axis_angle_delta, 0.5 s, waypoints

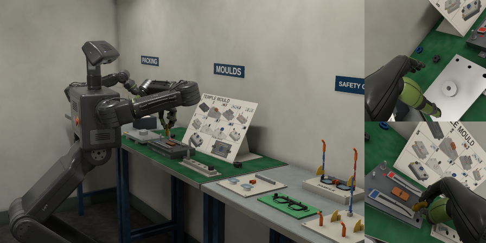R 364 5 147, 1 -1 -100, 99 13 1, 6, tips 15 35 124, 24 59 126, 6 54 125, -10 43 56, -22 42 51. L 363 374 157, -1 0 -100, -98 20 1, 96, tips 15 12 123, 21 -104 125, 4 -106 125, -12 -107 122, -28 -104 102. Base. Camera -385 -1927 600, 38 90 -20, 92 -39 -1

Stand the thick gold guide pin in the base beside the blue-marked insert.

right position: -2.8 13.7 -2.0; rotation: 0.79 -0.17 0.59 0.3; gripper: 0.0; thumb: 0.2 1.3 -0.5; index: -0.2 -0.9 -0.3; middle: 0.0 -0.5 -0.2; ring: 0.0 0.0 0.0; little: 0.0 0.0 0.0
left position: 0.0 0.0 0.1; rotation: -0.47 -0.85 -0.25 0.1; thumb: 0.0 0.0 0.0; index: 0.0 -0.1 0.0; middle: 0.0 0.0 0.0; ring: 0.0 0.0 0.0; little: 0.1 0.1 0.0
